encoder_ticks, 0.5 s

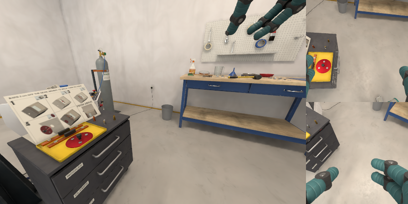R joints 77 76 -31 132 -103 91 -33, 458 -202 1139, 62 14 -77, 24 -97 2, 50, tips 0 -37 146, 12 29 147, -12 29 147. L joints 22 124 17 101 -43 64 -90, 441 311 1291, 56 -39 -73, -47 -88 11, 126, tips 0 75 145, 12 -74 147, -12 -74 147. Torso joints 472. Base. Head 0 20. Camera 201 0 1064, 94 0 -34, 0 -100 0
2925,2913,1695,3544,880,3080,1673,50,0,-37,146,12,29,147,-12,29,147,2294,3461,2243,3197,1557,2778,1021,126,0,75,145,12,-74,147,-12,-74,147,472,0,0,2048,2047,2275

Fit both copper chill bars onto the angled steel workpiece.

2924,2897,1676,3552,862,3099,1723,31,0,-26,145,12,25,146,-12,25,146,2294,3461,2243,3197,1557,2778,1021,126,0,75,145,12,-74,147,-12,-74,147,472,0,0,2048,2047,2274
